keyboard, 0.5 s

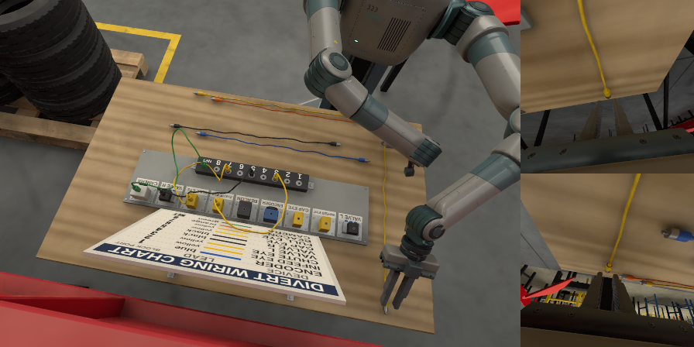R 487 869 553, 8 71 70, -99 0 11, 24. L 385 867 -6, -16 71 -69, 97 0 -23, 24. Base. Camera 1773, 2 92 40, 100 -2 0

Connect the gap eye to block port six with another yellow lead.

R> a1 f22 e4 j1 L> d2 f23 s2 q2
